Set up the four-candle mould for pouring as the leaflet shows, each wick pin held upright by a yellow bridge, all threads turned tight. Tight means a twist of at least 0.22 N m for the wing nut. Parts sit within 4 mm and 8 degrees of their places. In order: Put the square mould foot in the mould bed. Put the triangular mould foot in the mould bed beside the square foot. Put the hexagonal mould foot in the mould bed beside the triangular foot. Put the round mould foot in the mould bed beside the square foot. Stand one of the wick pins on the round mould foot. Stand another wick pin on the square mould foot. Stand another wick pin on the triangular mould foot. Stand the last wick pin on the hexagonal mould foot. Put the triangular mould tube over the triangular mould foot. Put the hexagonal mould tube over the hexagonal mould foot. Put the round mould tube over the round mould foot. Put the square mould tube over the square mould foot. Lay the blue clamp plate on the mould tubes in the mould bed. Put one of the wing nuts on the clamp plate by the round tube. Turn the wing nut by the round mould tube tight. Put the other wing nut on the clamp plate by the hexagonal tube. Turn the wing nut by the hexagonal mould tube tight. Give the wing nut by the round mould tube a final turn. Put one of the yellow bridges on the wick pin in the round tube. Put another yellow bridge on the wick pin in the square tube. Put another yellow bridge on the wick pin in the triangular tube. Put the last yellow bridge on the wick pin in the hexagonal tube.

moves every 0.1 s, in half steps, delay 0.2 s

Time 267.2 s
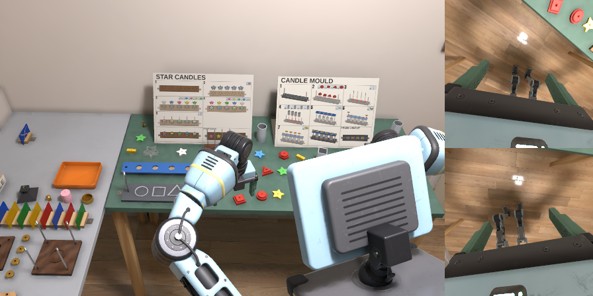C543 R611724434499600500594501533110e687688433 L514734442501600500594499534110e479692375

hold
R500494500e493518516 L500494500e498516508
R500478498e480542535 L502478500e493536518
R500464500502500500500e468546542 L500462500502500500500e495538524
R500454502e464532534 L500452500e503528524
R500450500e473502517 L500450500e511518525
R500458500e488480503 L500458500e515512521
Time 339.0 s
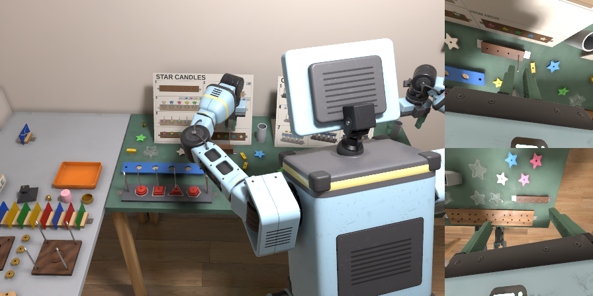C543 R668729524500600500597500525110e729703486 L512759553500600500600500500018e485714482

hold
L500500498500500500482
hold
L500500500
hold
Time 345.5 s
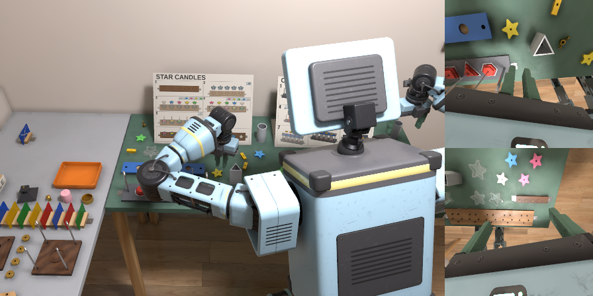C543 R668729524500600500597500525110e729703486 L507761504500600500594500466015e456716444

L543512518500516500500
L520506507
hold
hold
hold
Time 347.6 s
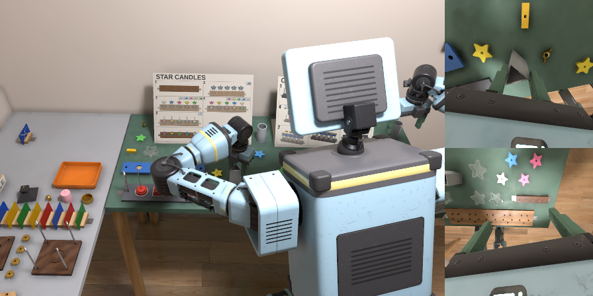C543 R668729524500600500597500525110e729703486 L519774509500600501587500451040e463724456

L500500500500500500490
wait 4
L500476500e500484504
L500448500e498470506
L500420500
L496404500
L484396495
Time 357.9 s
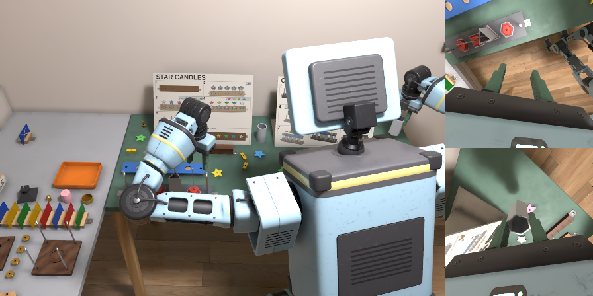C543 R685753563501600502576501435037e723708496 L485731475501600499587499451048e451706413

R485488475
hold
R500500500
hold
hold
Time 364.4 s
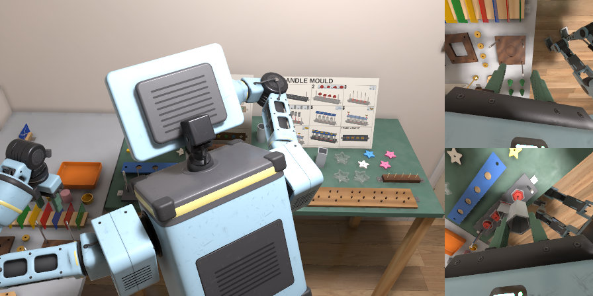C543 R478738492500600499587500451037e546693529 L380731428501600499597499476048e364706359

R498516502
R498536502e500510502
R498558502502500502500
R498574502
R500586500
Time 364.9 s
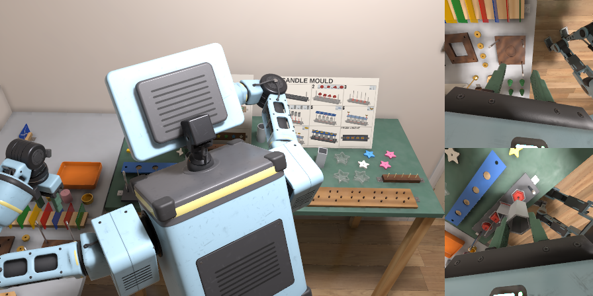C543 R478741492500600499587500451037e546695529 L380731428501600500597499476048e364706359

R500586500
R500572502
R500550500
R500526500
R500508500500500500500
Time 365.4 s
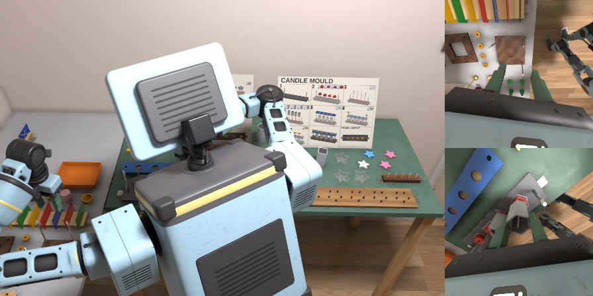C543 R478764493499600500587501451037e546707531 L380731428501600499597499476048e364706359

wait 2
R500500500
R500504498500502498500
R502508498
R502510498
R500512500
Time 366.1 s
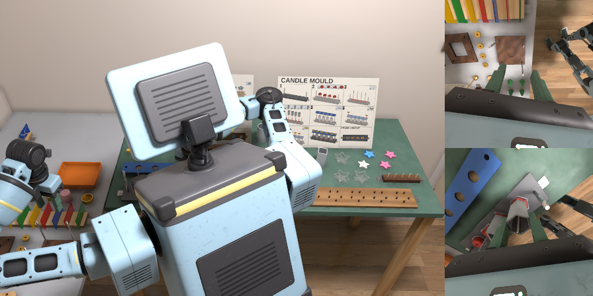C543 R478766492500600500587501450037e545709531 L380731428501600500597499476048e364706359

R500510500
R500510500
R500510500
R500508500
R500500500
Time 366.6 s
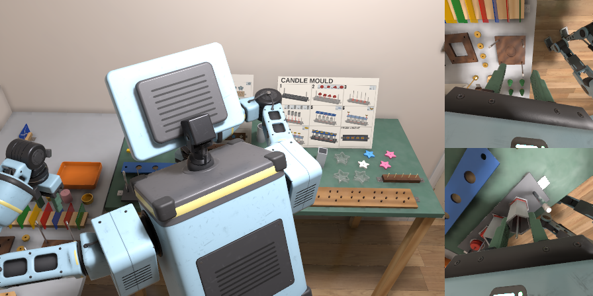C543 R478769492500600500587500450037e545710531 L380731428501600500597499476048e364706359

hold
hold
hold
hold
hold
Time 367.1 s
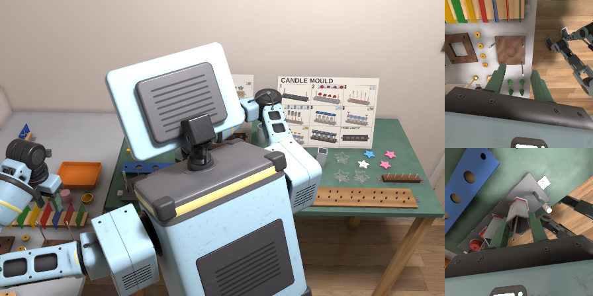C543 R478769492500600500587500450037e545711531 L380731428501600499597499476048e364706359

R500500500500500500510
R500500500500500500509
hold
hold
R500488500
R500466500
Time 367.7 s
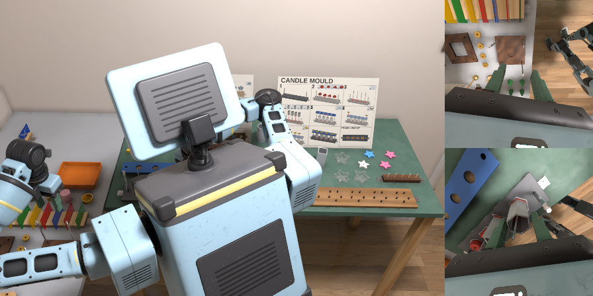C543 R478769492500600500587500450046e545711531 L380731428501600500597499476048e364706359

R500446502
R502442502
R513440515500506500500
R532438536498514500500
R551448557498522500509
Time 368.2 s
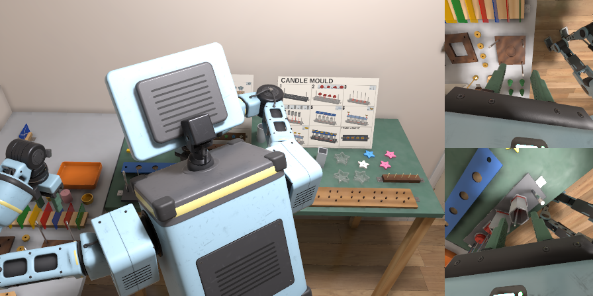C543 R478759493500600500586500450046e546706531 L380731428501600500597499476048e364706359

R562472574500528500500e591484493
R568490580500530500500
R570496582500530500500
R570498580500530498500
R570498582500532498500
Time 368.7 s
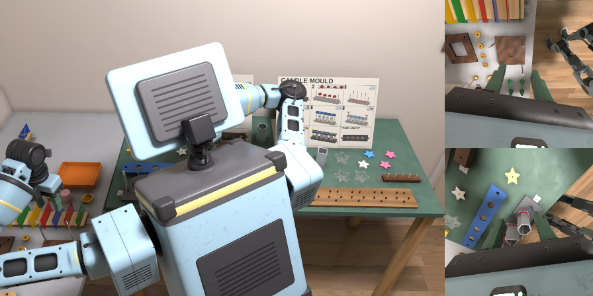C543 R492749508499600500574500433055e566701529 L380731428501600500597499476048e364705359

R570498582500530500500
R570498580500530500500
R570498580500530498500
R570498582502532498500e547502477
R570498582502532500500e543498476
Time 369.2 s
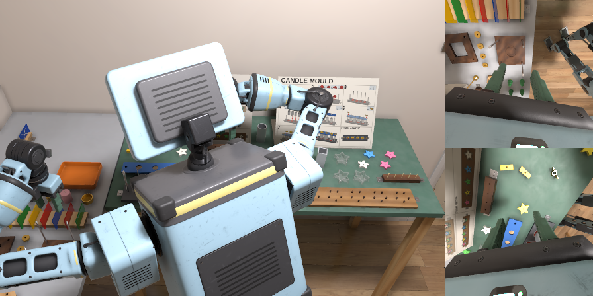C543 R511748531500600499552500415055e587704523 L380731428501600500597499476048e364706359

R570496582500530500500e537500478
R570496582500530500500
R568498582500530500500
R568500582500530500500
R568504582502530498500
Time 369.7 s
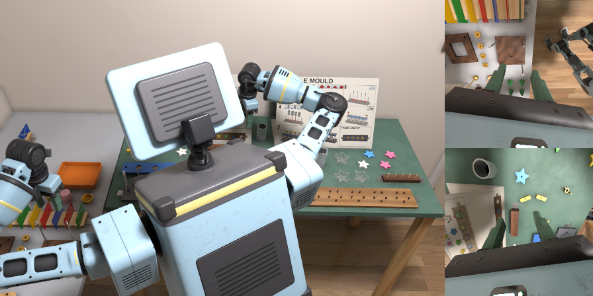C543 R530747553500600499525499403055e597705518 L380730428501600500597499476048e364706359

R560524569502526498500
R538558544502518500500
R519574523502510500500
R506566508
R500542502
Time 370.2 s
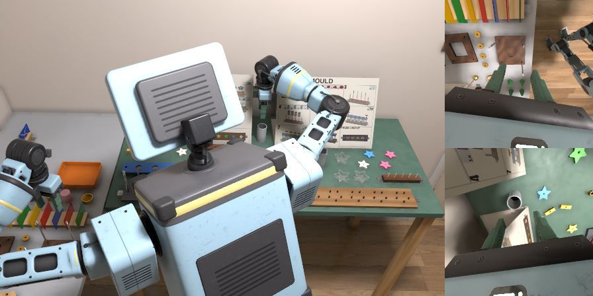C543 R545751571500600499502499400055e599707517 L380731428501600500597499476048e364706359

R498518500
hold
hold
R502516500e500514502 Le498514506
R506532502
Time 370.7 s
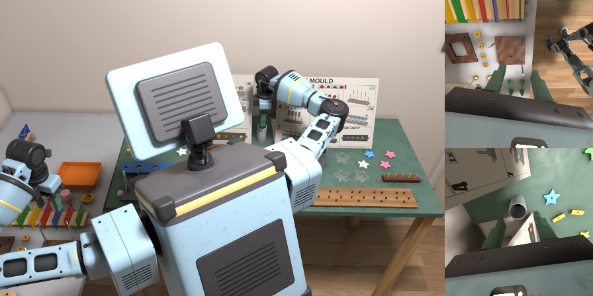C543 R547763573500600500499500400055e599710516 L380731428501600500597499476048e364706359

R504540502
R500534502
R500536500
R500528500
R500518500
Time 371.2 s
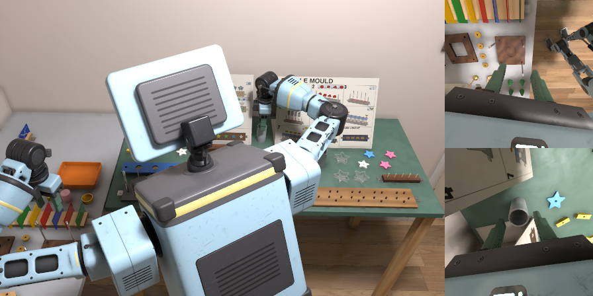C543 R547771573500600500500500400055e600713516 L380730428501600500597499476048e364707360

R500506500
hold
R500500500500500500460
R500500500500500500460
R500500500500500500460
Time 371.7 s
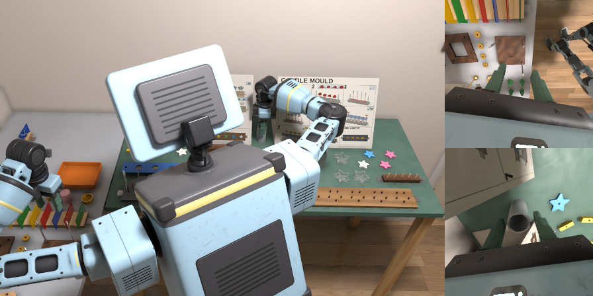C543 R547775573500600500500500400055e600714517 L380731428501600500597499476048e364707360

R500500500500500500490
R500500500500500500490
R500500500500500500490
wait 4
R500472500
R500442500
R500408500
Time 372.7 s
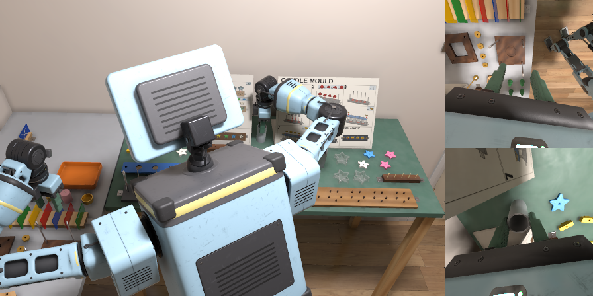C543 R547774573500600500500500400038e600714517 L380731428501600499597499476048e364707360

R500388498
R488378491498496500500
R473382482498492500500
R444408463500486498500e475466517
R417440443500478498500e467472516
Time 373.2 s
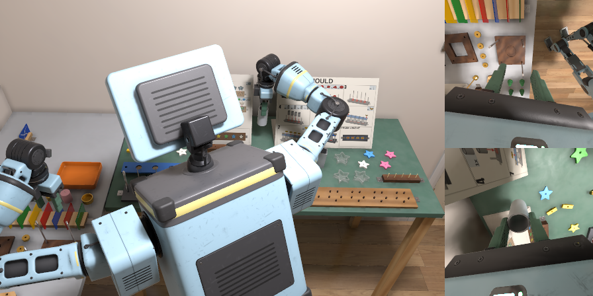C543 R546747572500600500501500400038e599709517 L380731428501600499597499476048e364707360

R400470430500474500500e461482520
R392488426500474500500
R390496426500472500500
R390498426498472502500
R392500426498472502500
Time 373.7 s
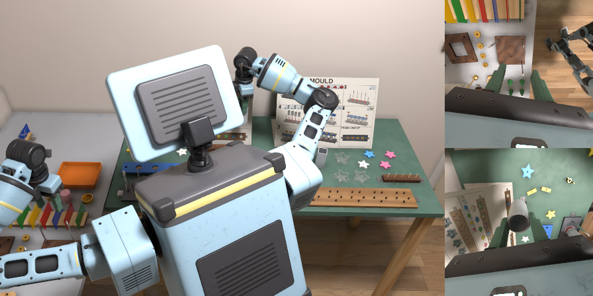C543 R521735555501600501522501403038e589702522 L380731428501600499597499476048e364708360

R392500424500472500500e420488526
R390500424500472500500e413484523
R390498426500472500500e407470513 Le500500498
R390498426498472500500e403466507
R390496426500472502500e400470500
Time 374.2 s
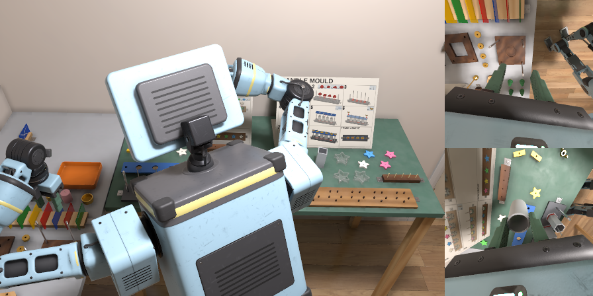C543 R492735535500600500547500412038e569700529 L380731428501600499597499476048e364707360

R390496426500472502500
R392498426500472500500
R392498426500472500500
R390498426500472502500
R390498426500472502500
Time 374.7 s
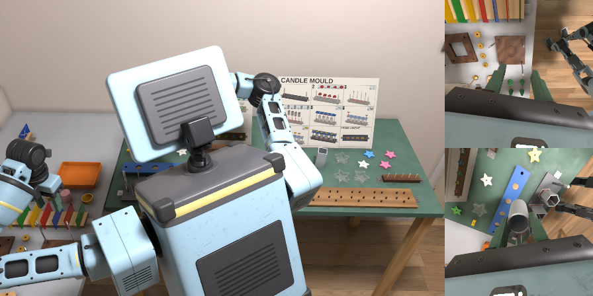C543 R462734515501600500569499427038e540693528 L380731428501600499597499476048e364708360

R392498426500474502500
R400498432500476502500e403490446
R413504441500478502500
R446524465500486502500
R479552487
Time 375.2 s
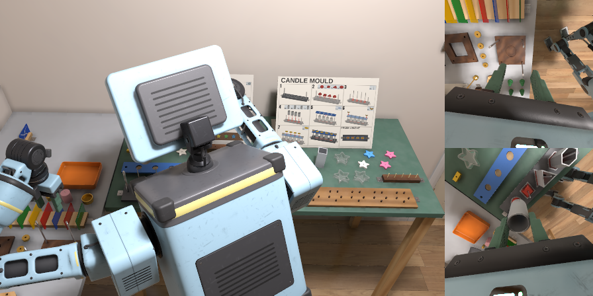C543 R434734495500600500584500446038e509692517 L380730428501600500597499476048e364708360

R496570500
R502582502500500500500
R500592502
R500596502
R500580502
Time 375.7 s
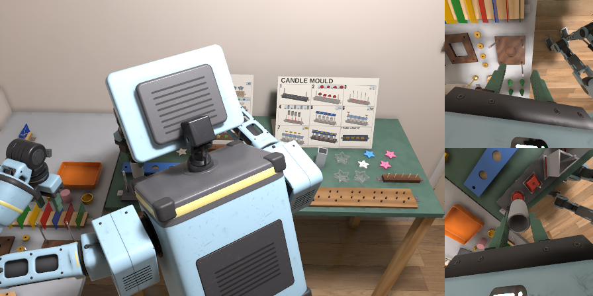C543 R429750492500600500587500450038e503699514 L380731428501600499597499476048e364707360

R500558500
R500528500
hold
hold
R502500500
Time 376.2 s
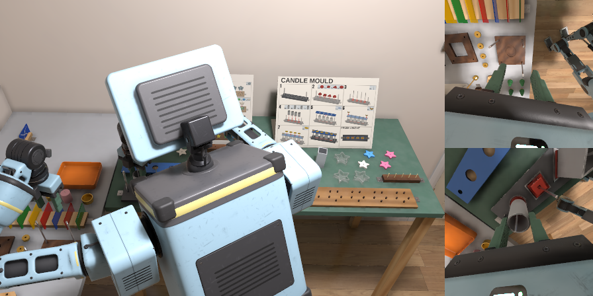C543 R429766492500600500587500450038e502709515 L380731428501600500597499476048e364707360

R502504502500500502500
R500506502
R500508502500500502500
R500508500
R500510500
R500510500
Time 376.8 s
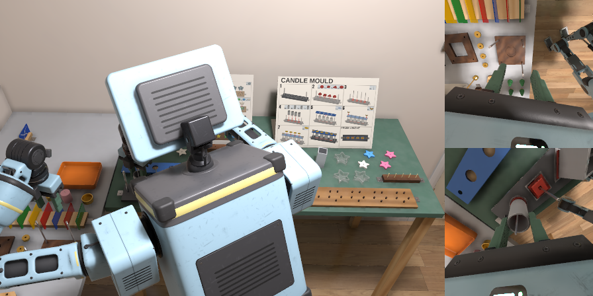C543 R429767492498600500587501450038e503709515 L380731428501600500597499476048e364707360

R500510500
R500508500
hold
hold
hold
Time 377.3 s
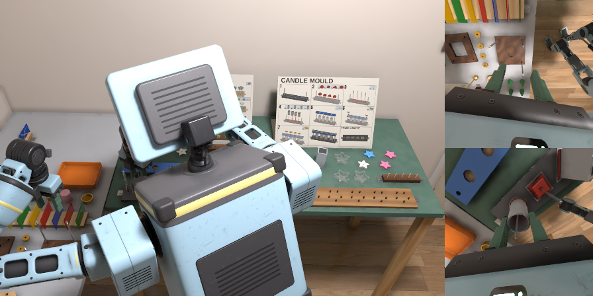C543 R429769492498600500587501450038e503710516 L380731427501600500597499476048e364707360

R500500500
hold
hold
hold
R500502500500500500510
hold
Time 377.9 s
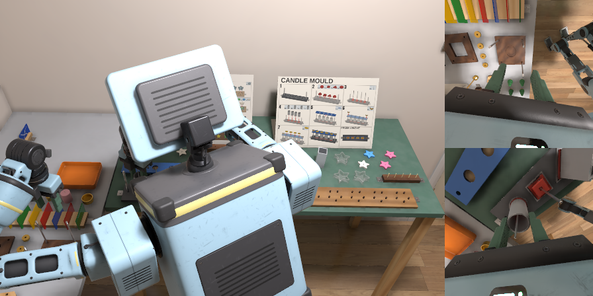C543 R429769492498600500587501450038e503710516 L380731428501600499597499476048e364707360

hold
hold
R500490500
R500472500
R500454500
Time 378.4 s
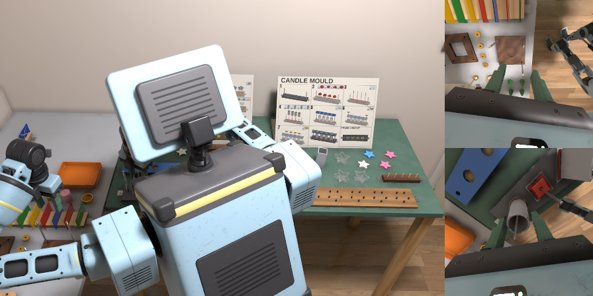C543 R429769492498600500587501450048e503710516 L380731428501600500597499476048e364707360

R500444500
R504432502
R516414503
R540408508500498500503
R575430518500496500500
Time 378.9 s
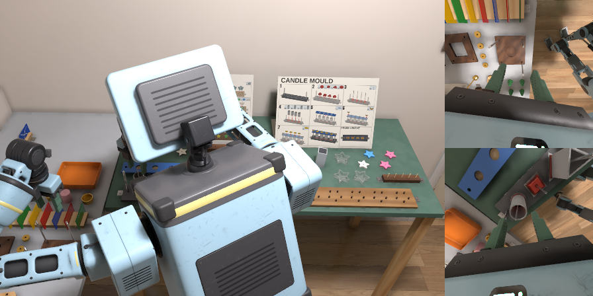C543 R429754492498600500587501450048e504704515 L380731428501600500597499476048e364707360

R605464528500494500500
R620494533500494498500
R622512531500494498500
R623520529e618514535
R622520531498496498500e623514525
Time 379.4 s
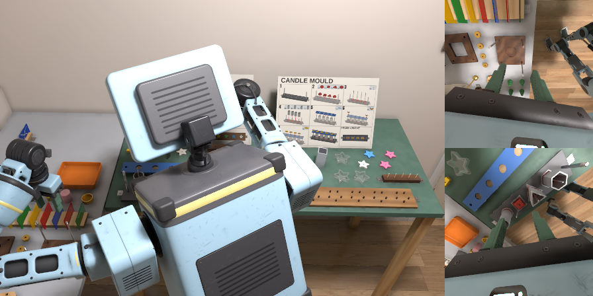C543 R454742499498600500589502454051e523697525 L380731428501600500597499476048e364707360

R624520531498494498500e629514515
R625520529500494498500
R625520529500494498500
R624520531498494498500
R624520531498494498500
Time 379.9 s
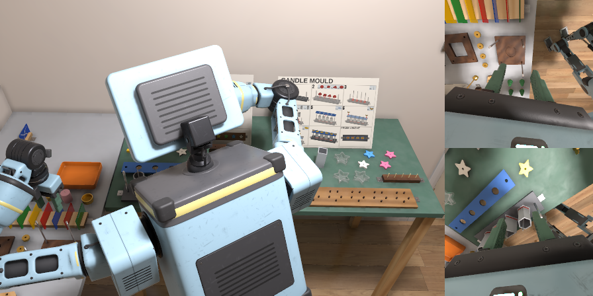C543 R486747507498600500591502458051e557701531 L380731428501600500597499476048e364708360

R623520529500494498500e635516453
R623518529500494498500
R623518529500494498500
R620520531498494498500
R620518531500496500500
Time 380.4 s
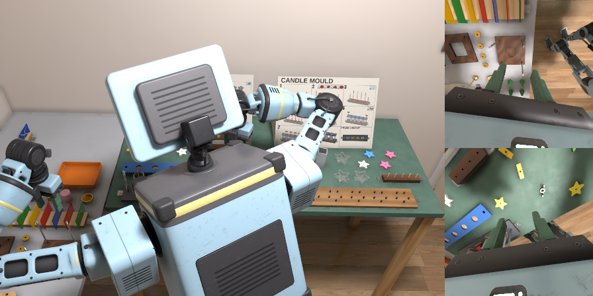C543 R520752515499600500593501464051e594707520 L380731428501600500597499476048e364707360

R620518531500496500500
R623516529500494498500
R620516531500494498500
R620518531500494500500e553506407
R620518531500494500500e541506412
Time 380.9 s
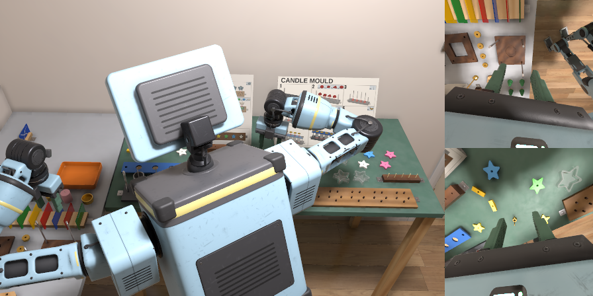C543 R550756523499600500595501468051e621710495 L380731428501600500597499476048e364707360

R622518531500494500500e530506424
R620518531500494498500e524502433
R616516531e517504447
R607514528502496500500
R591514525502494500500
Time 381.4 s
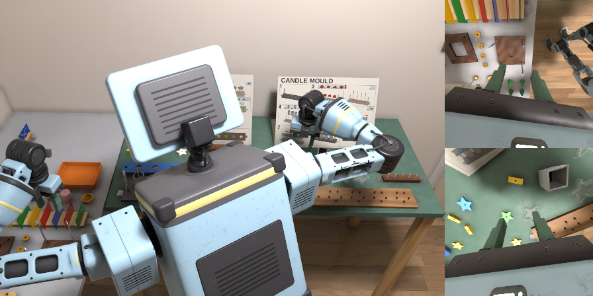C543 R583761531499600499596501473051e632711472 L380731428501600500597499476048e364707360

R573512518
R549506513500498498500
R524504507
R506502502
hold
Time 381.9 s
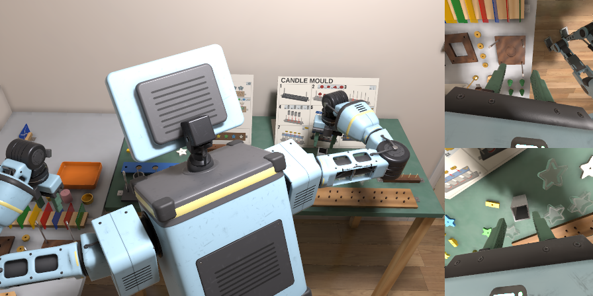C543 R606764537500600500597500476051e634711465 L380731428501600500597499476048e364707359

hold
R500514498
R502530498500498500500e500506498
R502536498e500508498
R500534500502500500500
R500530500
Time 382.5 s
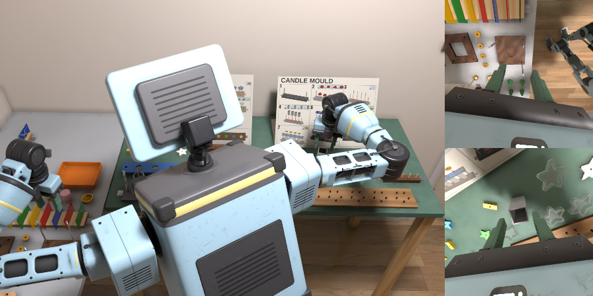C543 R606768537500600500597500477051e634711465 L380731428501600500597499476048e364707360

R500526500
R500514500
hold
hold
R500500500500500500460
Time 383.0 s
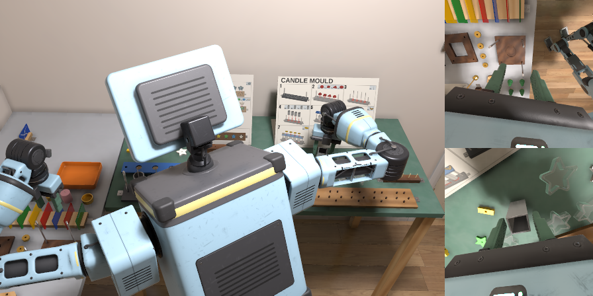C543 R606775537500600500597500477051e634712465 L380731428501600500597499476048e364707360

R500500500500500500460
R500500500500500500460
R500500500500500500464
hold
hold
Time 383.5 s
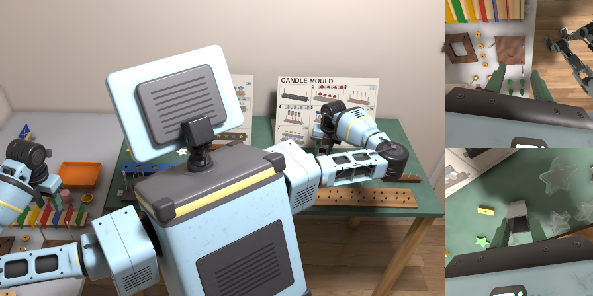C543 R606775537500600501597500477035e634712465 L380731428501600499597499476048e364707360

R496474500
R486450495
R455440485500498500500e498502508
R419444477498496500500e497506518
R393456472498494500500e492500534
R384468469500494500500e487498545
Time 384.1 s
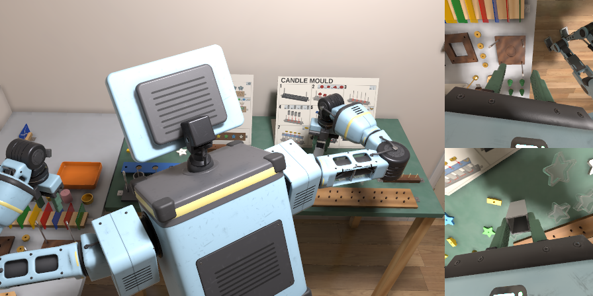C543 R600765535500600501597500478035e634712464 L380731428501600500597499476048e364707360

R380474465500494500500e481500559
R380474467e476498569
R378476467498496502500
R378474467498494502500
R378474465498494500500
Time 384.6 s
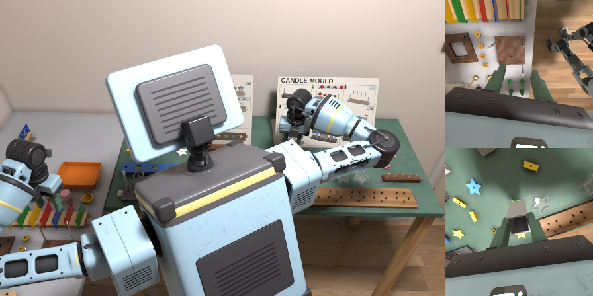C543 R568756526500600501598500482035e630711478 L380731428501600499597499476048e364707360

R378474465500494500500
R378476467500494500500
R378474469500496502500e402482603
R380474467500496502500e391474592
R380474467500494502500e379470581
